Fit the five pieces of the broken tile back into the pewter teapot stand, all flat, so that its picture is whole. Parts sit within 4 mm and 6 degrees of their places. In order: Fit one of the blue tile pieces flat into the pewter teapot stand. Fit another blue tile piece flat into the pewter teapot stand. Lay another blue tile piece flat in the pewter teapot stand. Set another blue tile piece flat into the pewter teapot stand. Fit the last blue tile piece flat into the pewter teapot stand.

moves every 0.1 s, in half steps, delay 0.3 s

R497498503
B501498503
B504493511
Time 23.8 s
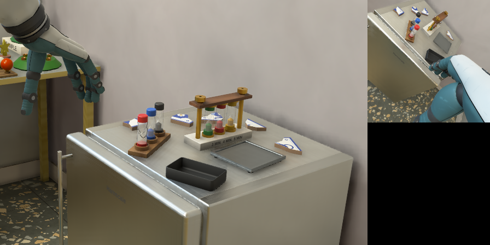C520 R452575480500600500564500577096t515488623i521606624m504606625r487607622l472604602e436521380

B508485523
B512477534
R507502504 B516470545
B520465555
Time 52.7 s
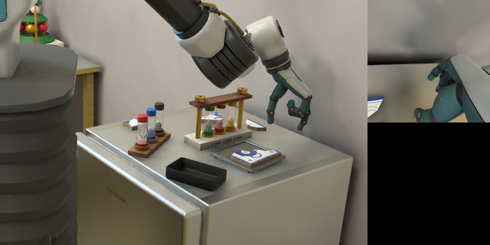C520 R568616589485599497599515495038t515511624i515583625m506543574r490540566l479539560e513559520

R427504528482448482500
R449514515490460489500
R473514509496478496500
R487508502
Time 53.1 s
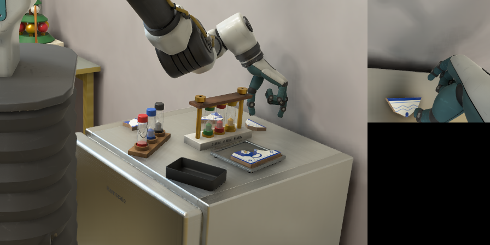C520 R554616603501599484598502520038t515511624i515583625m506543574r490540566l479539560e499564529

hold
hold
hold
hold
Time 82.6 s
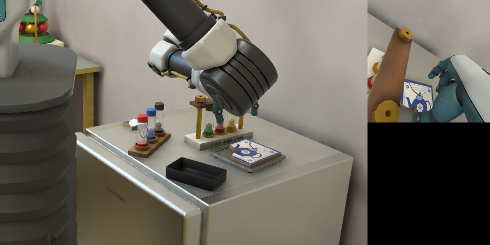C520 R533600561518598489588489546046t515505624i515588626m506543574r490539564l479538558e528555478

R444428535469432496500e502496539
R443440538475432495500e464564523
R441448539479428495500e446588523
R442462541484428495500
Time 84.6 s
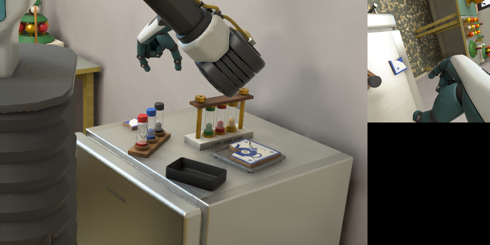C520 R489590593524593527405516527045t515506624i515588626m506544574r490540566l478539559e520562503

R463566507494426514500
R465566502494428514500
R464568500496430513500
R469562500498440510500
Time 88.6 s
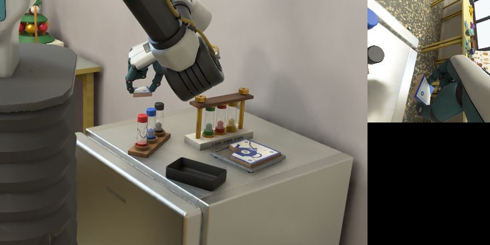C520 R480601600492592539403502477023t515520624i515572625m506544566r490540559l479540553e512566510

R517448485509574500500r500501499l500501499
R519450479509574500500
R521450476510576497500
R524452472508576498500r499501499
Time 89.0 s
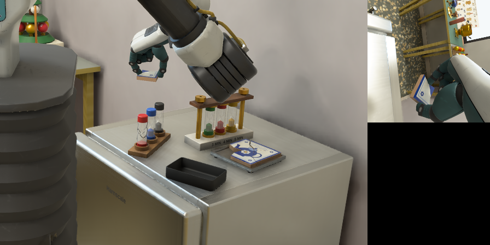C520 R484591599513589543403501526023t515520624i515571625m506545563r490541557l478541551e522561498

R527452469507578496500
R531456464507578496500
R533458459504578496500
R535464453504576496500
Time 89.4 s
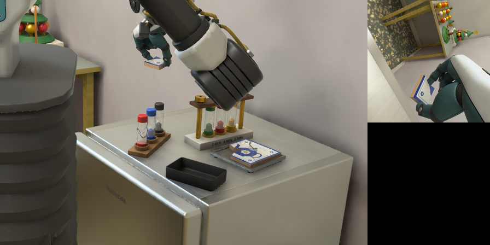C520 R489582594533587537427499568023t515520624i515571625m506545563r490542556l478542551e517566491

R536466448503576496500
R540472442503578496500
R544476437501578497500
R551488429501578497500
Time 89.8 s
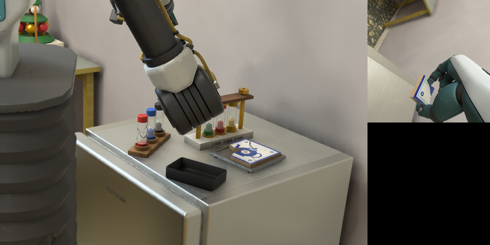C520 R497575585549585520468496595023t515520624i515571625m506545563r489543556l478542551e498579491

R555498423504576498500
R562518415507574501500
R566538413509570504500
R567566419512558505500
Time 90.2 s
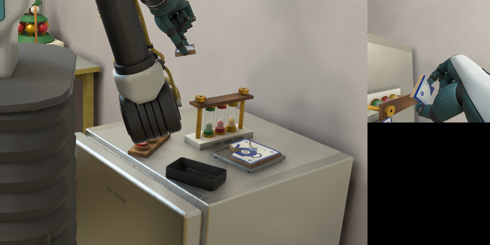C520 R506571572554584496517493598023t515520624i515571625m506545563r489543556l478542551e490582491

R562586433514542506500
R554608452518528509500t500511498i502490499
R545618470519518511500t500512497i502489498
R538626487519514511500i502488498
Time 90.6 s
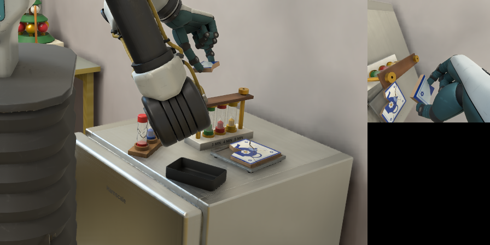C520 R518580556546587482555488582023t515520624i515571625m506545563r489543556l478542551e509572474

R532622497518512509500
R521600503513512504500t500512498
R513572503508510503500
R504538503
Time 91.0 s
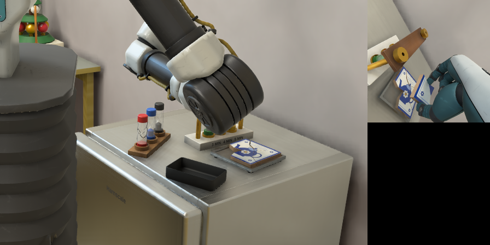C520 R527603551539591487566483573023t515521624i515572625m506545563r489543556l478542551e516564462

R499514503t501511498i501490498
Rt501507499i500494499
Rt501505499i500495499m500500501r500500501l500499501
Rm500500502r500500502l501499502
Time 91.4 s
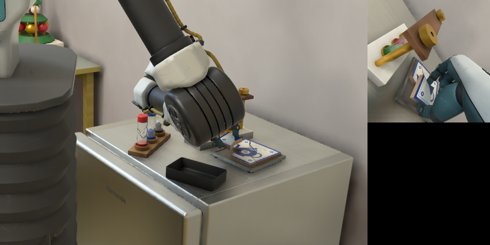C520 R530616551536593489570480568023t514520624i516572625m506545563r489543556l478542551e510568461

R498498501m500500503
hold
R499500503497500504500
R498504505496498509500
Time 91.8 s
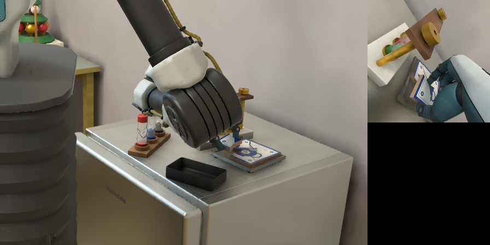C520 R530616551536593489570480568024t515520624i515572625m506545564r490542558l478541552e510568461

R498506505r500499501l500500501
R497510504
R496510502
R498508501
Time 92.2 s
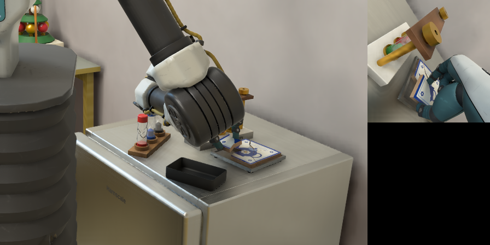C520 R530617552533594488570484569024t515520624i515572625m506545566r490542558l479541553e512567462

R503504501
R503502501
R501502502
R498504501
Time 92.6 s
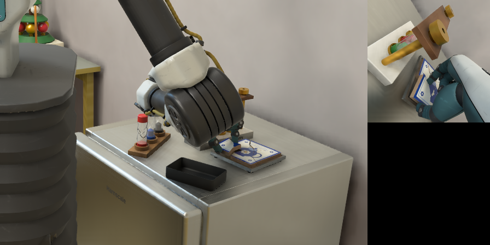C520 R530619552533594488570485569024t515520624i515572625m506545566r490542559l478541554e511568462

R498508501
R498506501
R498496501t500507499i501494499
Rt500508499i501493499r500500499l501500499
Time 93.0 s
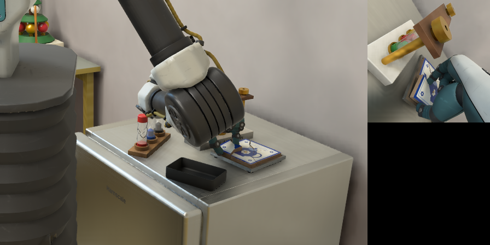C520 R530620552533594488570484569024t515520624i515572625m506545566r490542559l478541554e510568462

Rm500500499r500501499
R498498501
Rr500501499
hold
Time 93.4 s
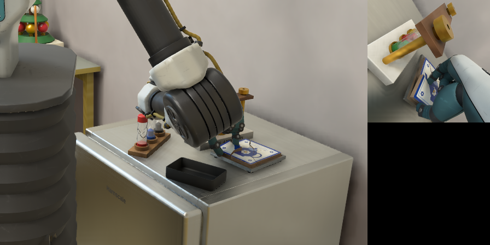C520 R530620552533594488570484569024t515520624i515572625m506545566r490542559l478541553e510568462

Rt500507499i501493499m500500499r500500499
Rt500503500i500497500
R498496501t500499500i500501500m500500501r500500501
Rt500498500i500503500m500500501r500500501
Rt500496500i500504500
Ri500504500m500500501l500500501
Rt500498500i500503500m500499504r500500502l500499502
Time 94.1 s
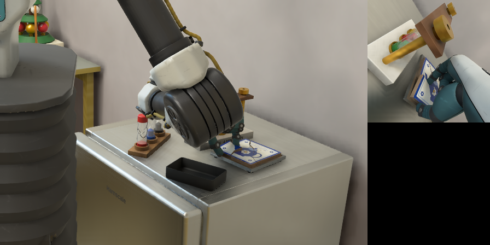C520 R530620552533594488570484569026t515519624i515573626m506545565r490542558l479541553e510568462

Rm500500506
Rm500500506r500497504
Rm500500504r500498504l500500502
R496498502m500499503r500499504
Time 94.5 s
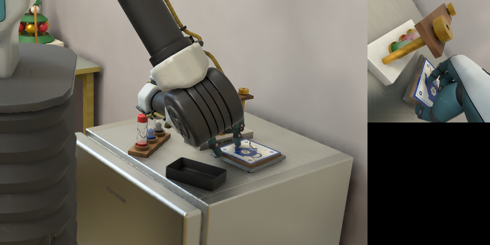C520 R530620552533594488570484569030t515516624i515578626m506544568r490542560l478540554e511568462

Rr500500502
Rr500500502l500500502
hold
Rl500500502
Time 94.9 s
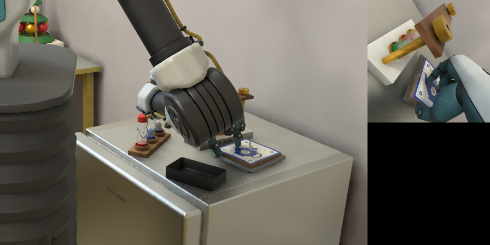C520 R530620552533594488570484569030t515516624i515578626m506544574r490540564l478540556e510568462

hold
R499492503t500494500i500506500
R496474502l501499501
R493452499498500501500i500504500
R477426489496500502500
R455414478494500505500
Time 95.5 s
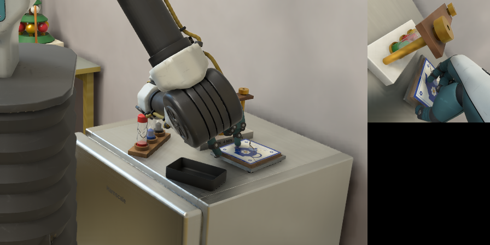C520 R530620552533594488570484569035t515513624i515581626m506543574r490540566l478540559e511568462

R427418463491500509500
R411436453489500510500
R401454447488502511500
R406468451488502511500
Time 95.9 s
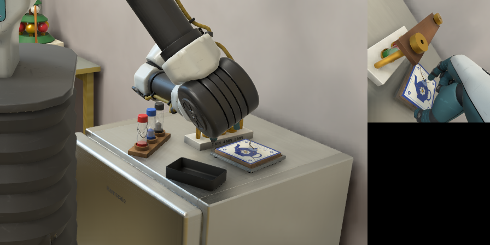C520 R525607550531594486570487570039t515510624i515583626m506543574r490540566l479539559e516564461

R426482464491502509500
R451492478494500505500
R477498489
hold
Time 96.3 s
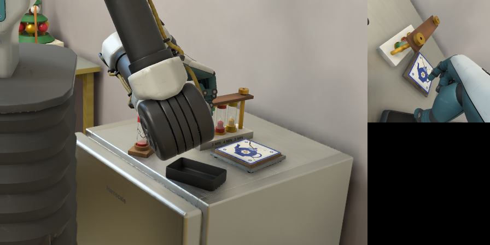C520 R507598540524595479572497570039t515510624i515583626m506543574r490540566l479539559e490577457

hold
hold
hold
hold
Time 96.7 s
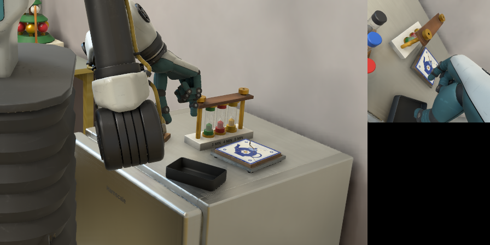C520 R503598537522595478571500570039t515510624i515583626m506543574r490540566l479539559e483579457

hold
hold
hold
hold
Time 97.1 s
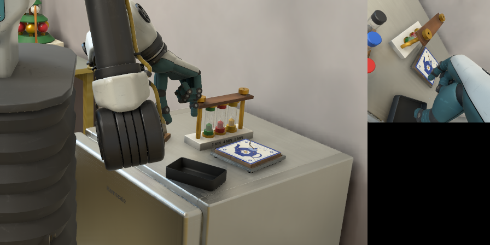C520 R503598537522595477572500570039t515510624i515583626m506543574r490540566l479539559e483579457

hold
hold
hold
hold
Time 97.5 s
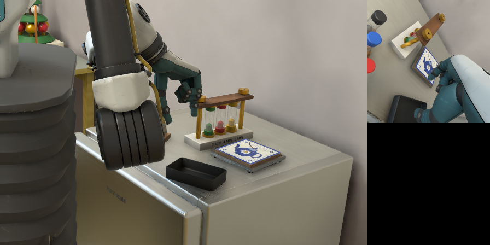C520 R503598537522595477572500570039t515510624i515583626m506543574r490540566l479539559e483579457

done
